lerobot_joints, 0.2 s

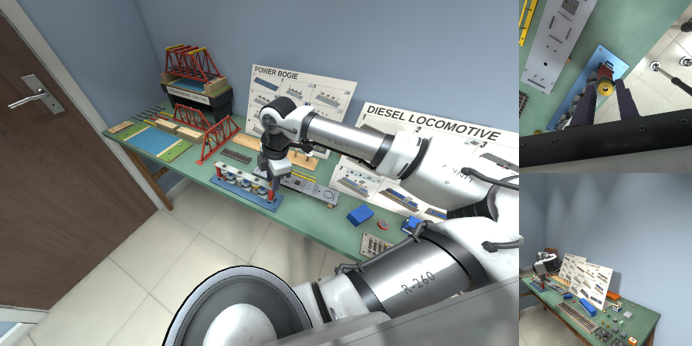R joints 90 108 -78 128 -68 88 123, 572 -139 101, 0 0 -100, -99 -10 0, 29. Torso joints 523. Base. Camera 247 -19 514, 66 -16 -73, -23 -97 0
{"j1.pos": 90.5, "j2.pos": 108.3, "j3.pos": -77.7, "j4.pos": 127.8, "j5.pos": -68.1, "j6.pos": 88.2, "j7.pos": 123.1, "grip.pos": 26, "t1.pos": 522.9, "forward.pos": 0.0, "left.pos": 0.0, "turn_left.pos": 0.0}

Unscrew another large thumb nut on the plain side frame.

{"j1.pos": 91.1, "j2.pos": 110.9, "j3.pos": -78.8, "j4.pos": 127.9, "j5.pos": -66.7, "j6.pos": 85.7, "j7.pos": 151.1, "grip.pos": 14, "t1.pos": 522.8, "forward.pos": 0.0, "left.pos": 0.0, "turn_left.pos": 0.0}
